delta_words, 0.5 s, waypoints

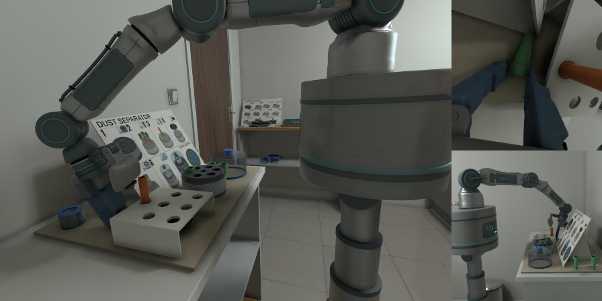R -263 278 495, 33 94 9, 89 -28 -36, 38. Base. Camera 1177, -1 23 97, 100 6 0

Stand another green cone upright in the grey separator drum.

R up 4 away 1 tipnear 4 cw 1 tipleft 1 B500500500
